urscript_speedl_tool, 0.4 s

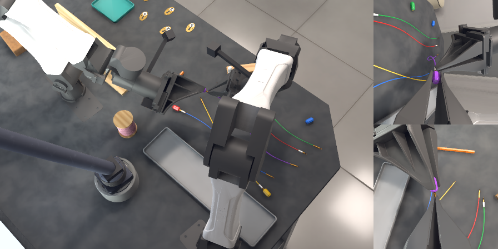R -28 949 567, -59 79 18, 30 2 95, 2. L -58 947 578, 87 41 -27, 24 -84 -49, 11. Camera 1073, -8 89 45, 100 9 0

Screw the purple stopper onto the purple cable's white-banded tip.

speedl(in_tool([0.000, 0.000, 0.000, 0.00, 0.00, 0.00]), a=5) # right
rq_move(255) # right
speedl(in_tool([0.000, 0.000, 0.000, 0.00, 0.00, 0.01]), a=5) # left
rq_move(168) # left
